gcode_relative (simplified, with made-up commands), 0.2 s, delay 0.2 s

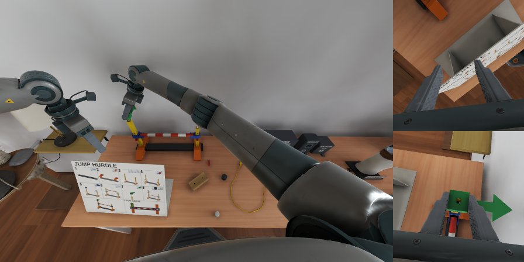R 720 283 321, 7 54 -84, 99 -15 -1, 36. L 505 347 348, 0 1 -100, -68 -73 -1, 60. Base. Head -9 48. Camera 134 -8 790, 66 -10 -75, -15 -99 0

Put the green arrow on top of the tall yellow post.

T1 G91 G1 X-0.6 Y0.5 Z-5.6 A-0.2 B-0.3 C0.0 S25.8
